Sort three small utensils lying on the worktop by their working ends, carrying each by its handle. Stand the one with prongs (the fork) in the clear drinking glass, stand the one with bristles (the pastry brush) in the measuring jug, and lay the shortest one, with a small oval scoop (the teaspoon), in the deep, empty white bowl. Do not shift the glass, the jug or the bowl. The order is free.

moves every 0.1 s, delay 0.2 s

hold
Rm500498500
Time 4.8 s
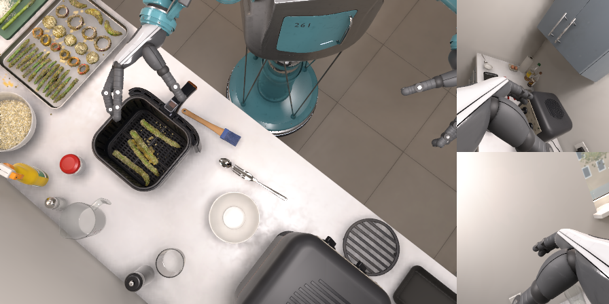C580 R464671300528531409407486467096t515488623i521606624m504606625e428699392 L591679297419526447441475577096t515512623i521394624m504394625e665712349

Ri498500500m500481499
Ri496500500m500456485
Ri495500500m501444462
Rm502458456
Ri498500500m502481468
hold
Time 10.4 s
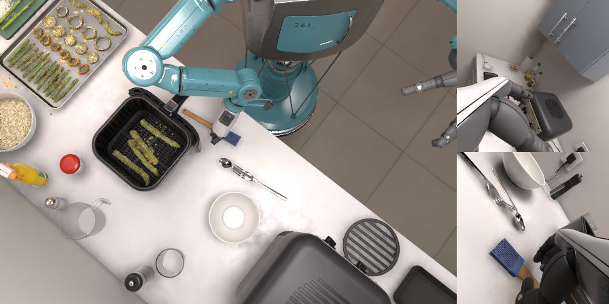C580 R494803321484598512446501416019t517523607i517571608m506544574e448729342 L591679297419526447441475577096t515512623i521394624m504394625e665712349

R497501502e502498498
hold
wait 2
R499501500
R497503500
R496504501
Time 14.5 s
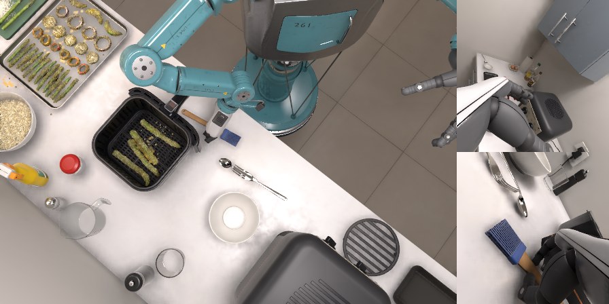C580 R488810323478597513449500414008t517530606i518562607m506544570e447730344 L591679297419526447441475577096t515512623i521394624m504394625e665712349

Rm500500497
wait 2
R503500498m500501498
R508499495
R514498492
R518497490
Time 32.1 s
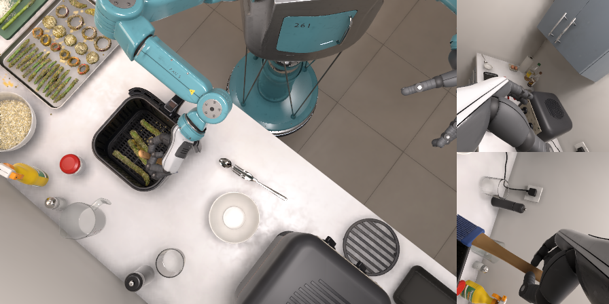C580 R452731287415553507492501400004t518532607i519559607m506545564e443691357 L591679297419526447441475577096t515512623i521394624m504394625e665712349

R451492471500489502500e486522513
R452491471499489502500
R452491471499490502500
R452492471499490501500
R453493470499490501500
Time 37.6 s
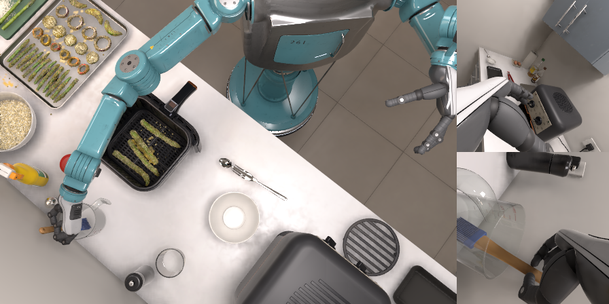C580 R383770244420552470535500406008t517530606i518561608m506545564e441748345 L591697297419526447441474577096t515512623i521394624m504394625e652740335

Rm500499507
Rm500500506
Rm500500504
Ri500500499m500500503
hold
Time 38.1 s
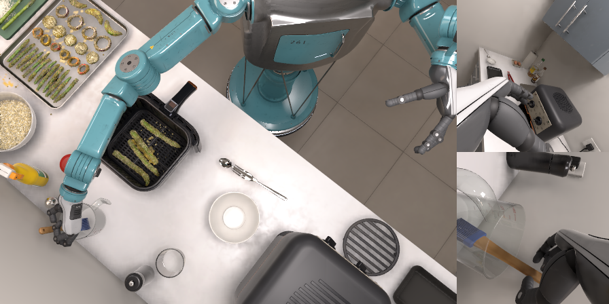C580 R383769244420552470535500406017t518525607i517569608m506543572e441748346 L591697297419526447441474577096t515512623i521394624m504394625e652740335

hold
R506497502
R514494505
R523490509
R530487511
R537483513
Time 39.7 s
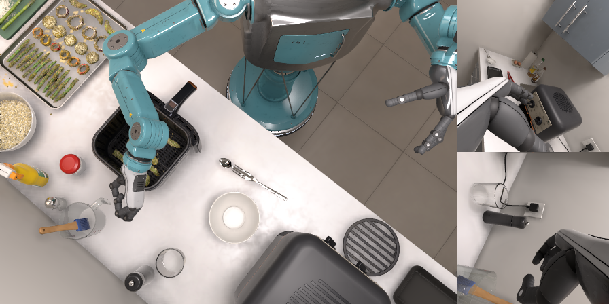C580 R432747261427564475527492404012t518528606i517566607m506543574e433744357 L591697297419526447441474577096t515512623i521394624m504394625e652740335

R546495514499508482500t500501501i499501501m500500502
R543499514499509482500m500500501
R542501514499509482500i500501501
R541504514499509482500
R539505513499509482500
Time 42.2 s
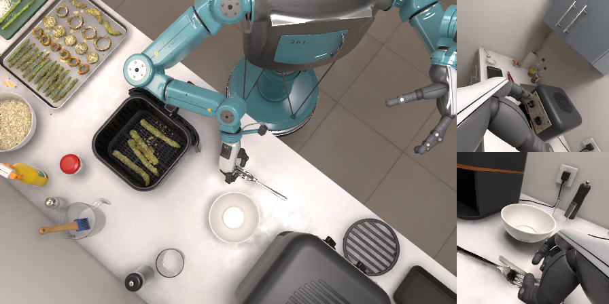C580 R510799288536590478448500415009t517530607i518565608m506543574e441767354 L591697297419526447441474577096t515512623i521394624m504394625e652740335

Re498494498
Re497485495
Re495479494
Re496477494
R500500500e496478495
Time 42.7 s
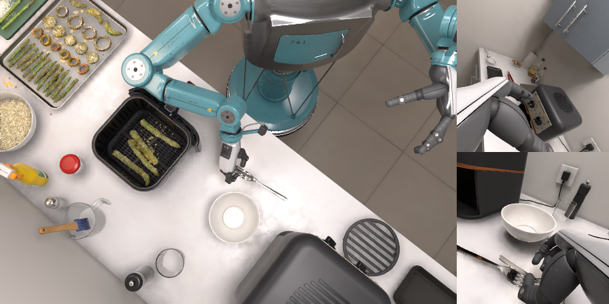C580 R510800287536591478448500415009t517530607i518565608m506543574e440764353 L591697297419526447441474577096t515512623i521394624m504394625e652740335

Re498479495
Re499480495
Re499481495
Re500481495
Re501481495
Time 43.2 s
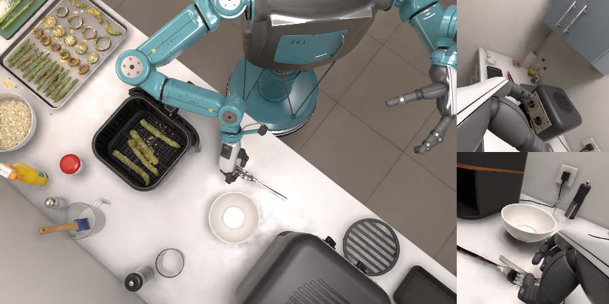C580 R510800287536590478448500415009t517530607i518565608m506543574e439753350 L591697297419526447441474577096t515512623i521394624m504394625e652740335

Re501480495
Re502480495
Re503480495
hold
hold
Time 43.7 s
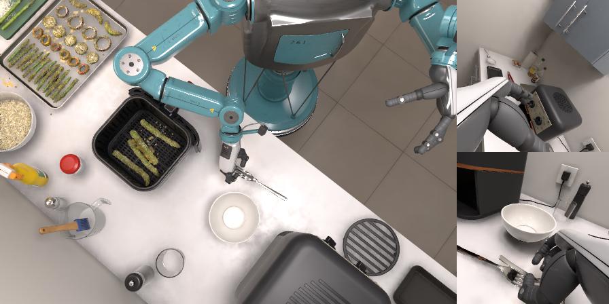C580 R510800287536590478448500415009t517530607i518565608m506543574e439743348 L591697297419526447441474577096t515512623i521394624m504394625e652740335

Re501498499
hold
hold
R500505501
R499509501
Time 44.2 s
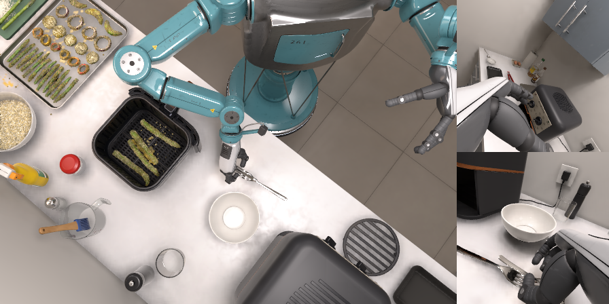C580 R510800287536591478448500415009t517530607i518565608m506543574e440739347 L591697297419526447441474577096t515512623i521394624m504394625e652740335

R499511501
R500509501500499500500
R500505500
hold
hold
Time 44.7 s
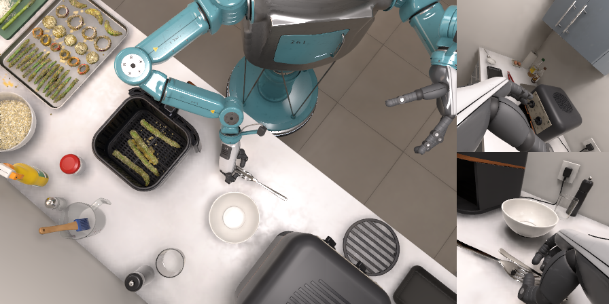C580 R509804288536591478448500414009t517530607i518565608m506543574e440741347 L591697297419526447441474577096t515512623i521394624m504394625e652740335

Rt500503500i500497500
Rt500505500i500495500
Ri500495500
Ri501494500
Ri501494500
Rt500501500i501494500
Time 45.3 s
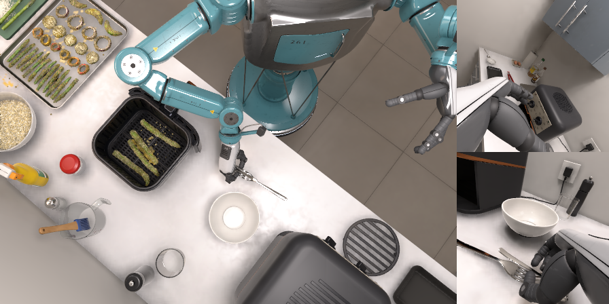C580 R509804288536591478448500414003t517534607i518560608m506543574e440741347 L591697297419526447441474577096t515512623i521394624m504394625e652740335

Rt500502499i500494499
Rt500503499i500495499
Rt500503500
Rt500499500i500499500
Rt501501498i501497498m500500499
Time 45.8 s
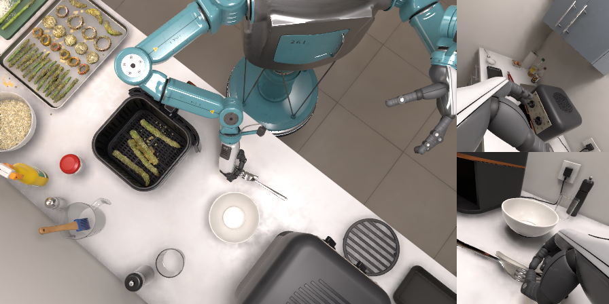C580 R509804288536591478448500414000t517536607i519553608m506543574e440741347 L591697297419526447441474577096t515512623i521394624m504394625e652740335

Rt501502498m500500497
Rt501504498i501496498
Rm500500497
Rt500504498m500500497
Rm500500497
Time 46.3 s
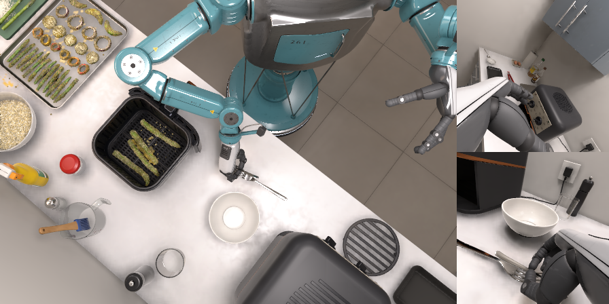C580 R509804288536591478448500414000t518536606i519552608m506544572e440741347 L591697297419526447441474577096t515512623i521394624m504394625e652740335

Rm500500497
hold
R500498500m500500497
R500493500
R500488500
R500484500499500499500m500501499
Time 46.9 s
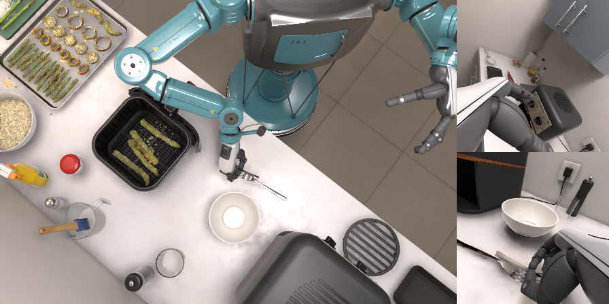C580 R509803288536591478448500414000t518536606i520552608m506544566e440741347 L591697297419526447441474577096t515512623i521394624m504394625e652740335

R500481500
R500478499e498489503
R501473498499500498500e498488504
R501468498e497488505
R500462495499500498500e496487506
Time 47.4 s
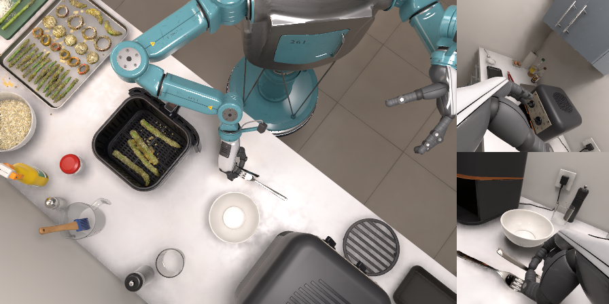C580 R509794288537590477448500414000t518536606i520552608m506545565e438738349 L591697297419526447441474577096t515512623i521394624m504394625e652740335

R500456491498500497500e498484505
R502461479498500496500e503487498
R505477462498500496500e511493486
R506491450498500496500e516497479
R505497448497500496500e518498478
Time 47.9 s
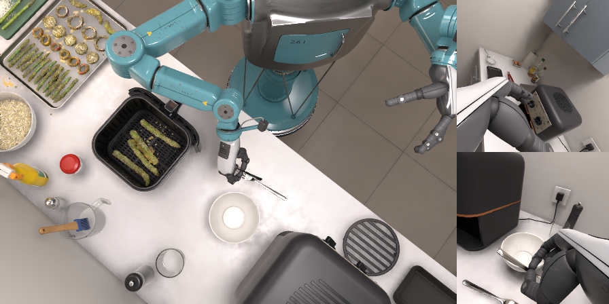C580 R510774281543587475448500414000t518536606i520552608m506545565e438731350 L591697297419526447441475577096t515512623i521394624m504394625e652740335

R504500453497500497500
R504504458498500498500
R504508464498501498500
R503512470498501498500
R502513478
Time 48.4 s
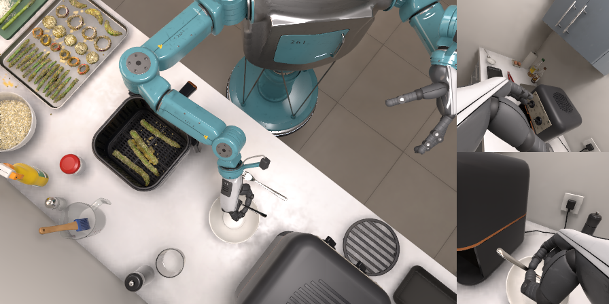C580 R513773256547584472448501414000t518536606i520552608m506545565e446730340 L591697297419526447441474577096t515512623i521394624m504394625e652740335

R502513485499500499500
R501510491499500499500
hold
R500501499
hold
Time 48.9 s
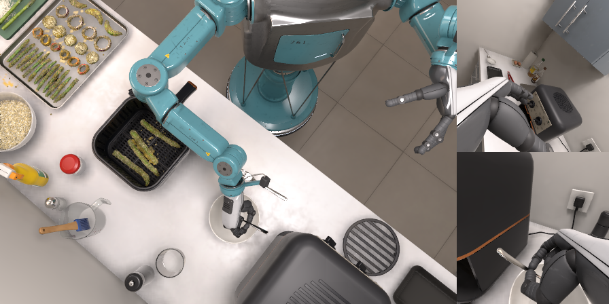C580 R514779247549582471448500414000t518536606i520552608m506545565e452734334 L591697297419526447441474577096t515512623i521394624m504394625e652740335

hold
R497504501499500499500
R494509503498500498500
R493513503498500496500
R494516502498500495500e493507506
R495520502498500496500
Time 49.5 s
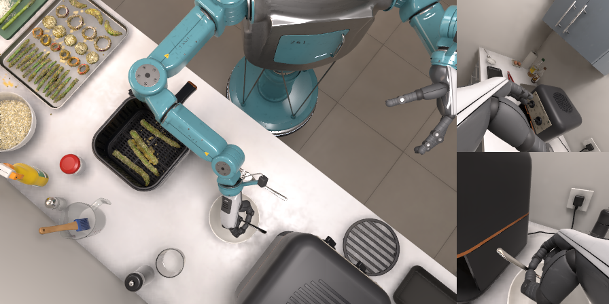C580 R513781247550581469448500414000t518536606i520552608m506545565e450735335 L591697297419526447441474577096t515512623i521394624m504394625e652740335

R496523502
R496522503
R496520503
R497517502
R498515501
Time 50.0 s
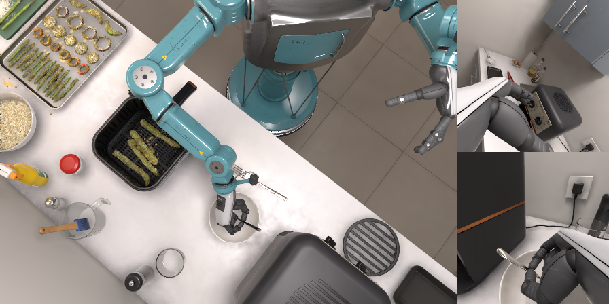C580 R511791248554577467448500414000t518536606i520552608m506545565e448740337 L591697297419526447441474577096t515512623i521394624m504394625e652740335

R499512500
R499509500t500503499i500497499
R499505500t500501500i500499500
Rt500499500i500501500
Ri500502500
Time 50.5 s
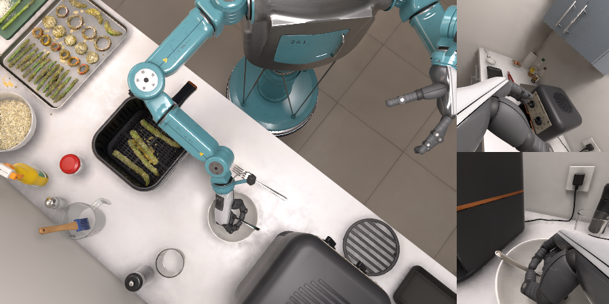C580 R510798249554577467448500414000t518536606i519552608m506545565e448744338 L591697297419526447441474577096t515512623i521394624m504394625e652740335

R500503500500500500500t500498500i500503500
R500501500t500497500i500503500
Rt500494500i499507500m500500501
Rt500493500i499510500m500499505
Rt500496500m500499507
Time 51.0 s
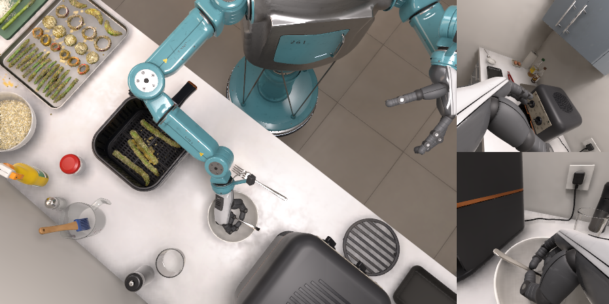C580 R510799249554577467448500414001t518534606i519555608m506545565e448744338 L591697297419526447441474577096t515512623i521394624m504394625e652740335

Rt500499500i499505500m500499507
Rt500501500
Rm500500503
hold
hold
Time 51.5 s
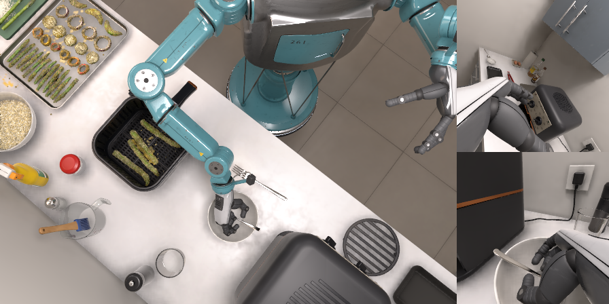C580 R510798249554577467448500414010t518528606i518564608m506543572e448744338 L591697297419526447441474577096t515512623i521394624m504394625e652740335

R497495502
R493489505
R489482508e489488511
R488476512t500499500i500501500
R489471518501500502500
R495470525503500505500
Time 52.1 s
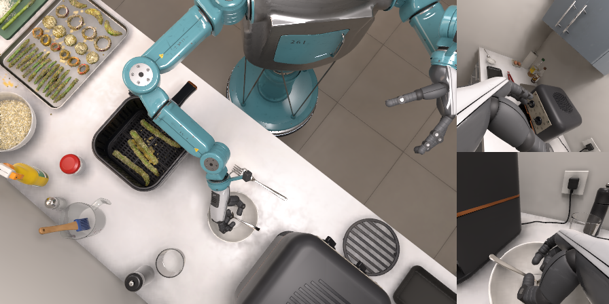C580 R506793251554577467448500415010t518529606i518565608m506543574e445742340 L591697297419526447441474577096t515512623i521394624m504394625e652740335

R512480532505500507500
R529493535506499509500
R539503535506499510500e518490480
R541507533506500510500e523489475
R541511532507500510500e530491471
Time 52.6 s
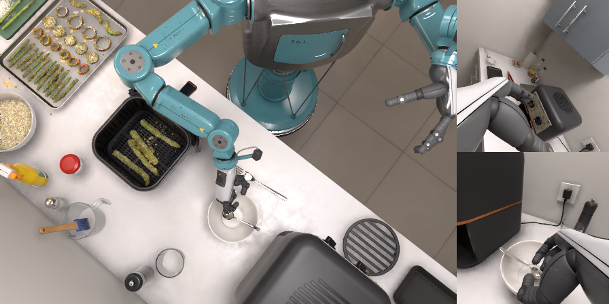C580 R511783267546585472448500414011t518528606i518566608m506543574e442736344 L591697297419526447441475577096t515512623i521394624m504394625e652740336

R540516530507499510500
R532525523506499509500
R521533513505500508500
R508535502503500505500
R499531495502500503500e509512494
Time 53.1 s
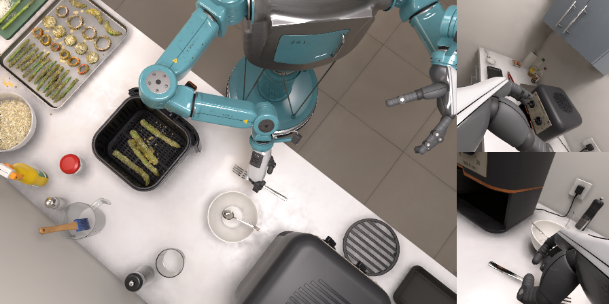C580 R530793282530594482449500414011t518528606i518566608m506543574e457733330 L591697297419526447441474577096t515512623i521394624m504394625e652740335

R495522491e503507498
R494513491
R496506494
hold
hold
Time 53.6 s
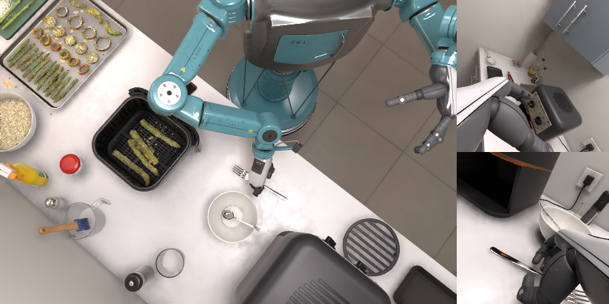C580 R529805279526595484448500414011t518528606i518566608m506543574e462739327 L591697297419526447441474577096t515512623i521394624m504394625e652740335

hold
R499504499
R497507497
R497508497
R498507498
R499506500
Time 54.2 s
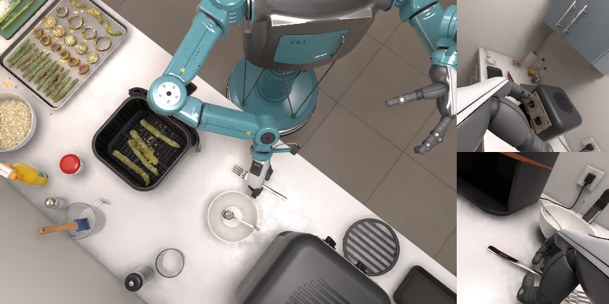C580 R528807278526595484449500414011t518528606i518566608m506543574e461740327 L591697297419526447441474577096t515512623i521394624m504394625e652740335

R500504500
R500502500
R500501500
Rt500503500i500497500
Rt500505500i500495500
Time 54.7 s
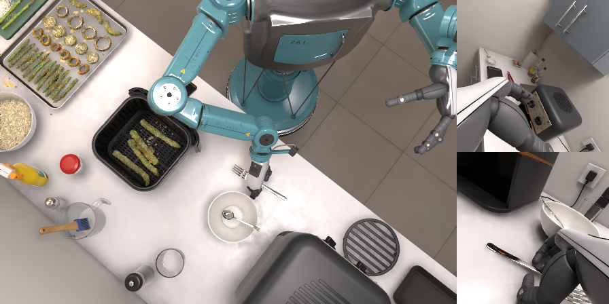C580 R527809278526595484448500414011t518528606i518566608m506543574e461741327 L591697297419526447441474577096t515512623i521394624m504394625e652740335

hold
Ri501495500
Ri501495500
Rt500501500i501495500
Rt500502500i501495500
Rt500503500i501495500
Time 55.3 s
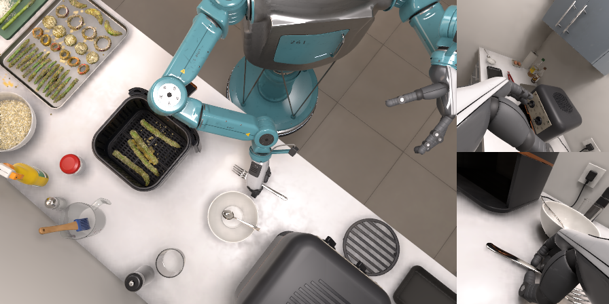C580 R527809278526595484448500414003t518533606i518560608m506543574e461741327 L591697297419526447441474577096t515512623i521394624m504394625e652740335

Rt500503500i500495499
Rt500500499i500499499
Rt500502498i500498498m500500498
Ri500497498m500500497
Rt500504498i500496498m500500497
Rm500500497
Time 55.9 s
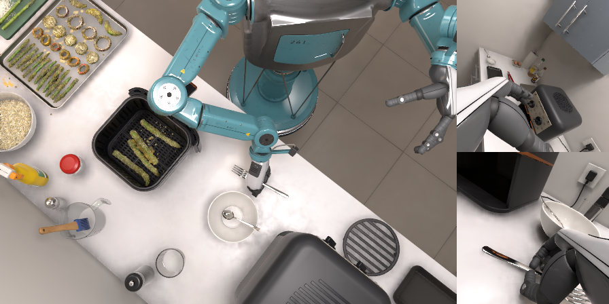C580 R527809278526595484448500414000t518535606i519554608m507543573e461741327 L591697297419526447441474577096t515512623i521394624m504394625e652740335

Rm500500497
Rm500500497
Rt500503499m500500497
Rt500502500i500498500m500500497
R501498501m500501499
R501493502i500498499
R503489504m500500501
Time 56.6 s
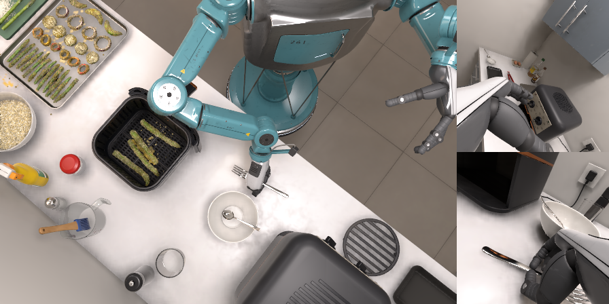C580 R527809278526595484448500414000t517535606i519554608m507544567e461741327 L591697297419526447441474577096t515512623i521394624m504394625e652740335

R504487507t501503499i501497498
R504483507
R503478506499500499500e497487502
R503473504e497484502
R502467503499500499500e497483503
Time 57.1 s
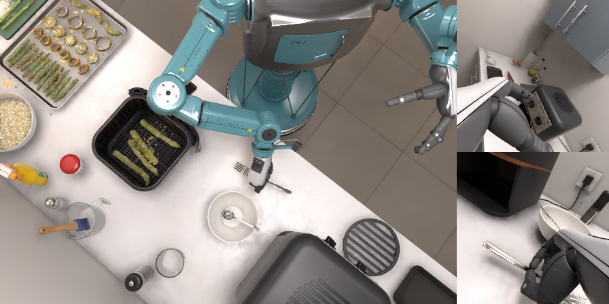C580 R529804280526595484448500414000t518536606i519553608m507544567e461739327 L591697297419526447441474577096t515512623i521394624m504394625e652740335

R501460501499500498500e493481506
R499453499499501497500e492479508
R494450495499503497500e492479509
R488450487498504497500e492480510
R480456478498505496500e488486511
